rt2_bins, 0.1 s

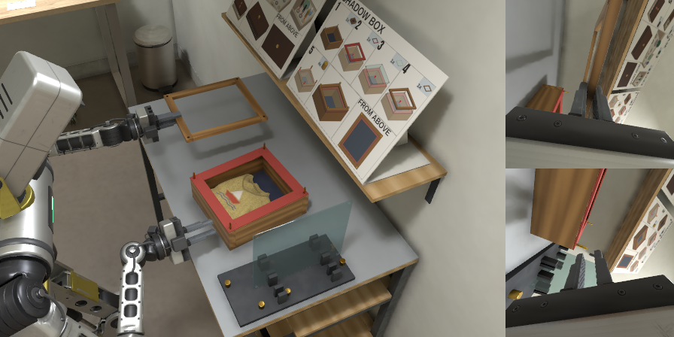R 452 21 921, 98 20 -5, -8 58 81, 17. L 446 431 975, 99 13 0, 0 0 100, 11. Base. Camera 341 -751 1945, 20 67 -72, 96 -28 0

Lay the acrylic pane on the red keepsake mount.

0 129 120 129 116 125 127 215 128 128 128 128 128 128 255 128 128 128
